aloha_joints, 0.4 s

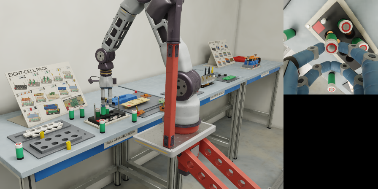R joints -12 20 128 1 33 52, 667 91 969, -1 1 -100, 77 -64 -1, 19, tips 18 -16 146, 18 19 147, -18 5 142, -18 -5 142. Torso joints 450. Base. Camera -374 989 1430, 64 -72 -29, -74 -67 1
[-0.218, 0.341, 2.233, 0.013, 0.573, 0.902, 0.15, 0.018, -0.016, 0.146, 0.018, 0.019, 0.147, -0.018, 0.005, 0.142, -0.018, -0.005, 0.142, 0.450, 0.000, 0.000, 0.000]

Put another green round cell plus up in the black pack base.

[-0.223, 0.352, 2.241, 0.002, 0.550, 0.917, 0.03, 0.018, 0.009, 0.134, 0.018, -0.018, 0.127, -0.018, -0.017, 0.129, -0.018, 0.017, 0.129, 0.450, 0.000, 0.000, 0.000]
